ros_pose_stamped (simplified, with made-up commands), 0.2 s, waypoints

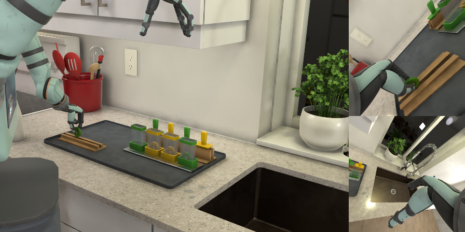R 405 15 463, 0 0 -100, 100 0 0, 81, tips 13 -10 103, 18 89 104, 3 90 105. L 222 585 50, 4 3 -100, -77 -63 -5, 0, tips 12 -29 104, 14 -46 105, 5 -37 61. Base. Camera 174 -921 563, 25 92 -29, 97 -26 2
right_pose: {position: {x: 0.4048, y: 0.0147, z: 0.4628}, orientation: {x: -0.707, y: -0.707, z: -0.001, w: 0.001}}
right_gripper: {position: 0.0806}
right_thumb: {thumb_x: 0.0126, thumb_y: -0.0103, thumb_z: 0.1033}
right_index: {index_x: 0.0178, index_y: 0.0890, index_z: 0.1043}
right_middle: {middle_x: 0.0034, middle_y: 0.0896, middle_z: 0.1053}
left_pose: {position: {x: 0.2219, y: 0.5851, z: 0.0503}, orientation: {x: -0.903, y: 0.429, z: -0.012, w: 0.022}}
left_gripper: {position: 0.0000}
left_thumb: {thumb_x: 0.0124, thumb_y: -0.0287, thumb_z: 0.1039}
left_index: {index_x: 0.0136, index_y: -0.0457, index_z: 0.1052}
left_middle: {middle_x: 0.0054, middle_y: -0.0369, middle_z: 0.0610}
base: {forward: 0.0000, left: 0.0000, turn_left: 0.000}

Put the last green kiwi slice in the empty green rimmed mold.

right_pose: {position: {x: 0.4048, y: 0.0143, z: 0.4627}, orientation: {x: -0.707, y: -0.707, z: 0.001, w: 0.000}}
left_pose: {position: {x: 0.2651, y: 0.5529, z: 0.1003}, orientation: {x: -0.903, y: 0.429, z: -0.012, w: 0.022}}
left_thumb: {thumb_x: 0.0134, thumb_y: -0.0307, thumb_z: 0.1038}
left_index: {index_x: 0.0134, index_y: -0.0443, index_z: 0.1047}
left_middle: {middle_x: 0.0053, middle_y: -0.0369, middle_z: 0.0609}
base: {forward: -0.0001, left: 0.0001, turn_left: 0.000}
